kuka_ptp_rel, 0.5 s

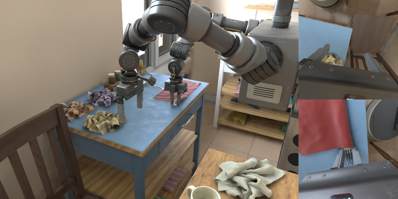R joints 102 -5 -124 93 -55 11 -83, 481 -2 773, 0 0 -100, -100 -1 0, 24. L joints -41 134 26 112 -57 22 144, 468 426 922, 0 0 -100, 0 100 0, 110. Torso joints 635. Base. Camera -41 1144 1385, 46 -78 -43, -86 -51 -1

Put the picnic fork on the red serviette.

R: PTP_REL {A1 -0.10, A2 -1.77, A3 0.57, A4 -1.51, A5 -0.33, A6 0.27, A7 0.55}
R: GRIP(17.5)
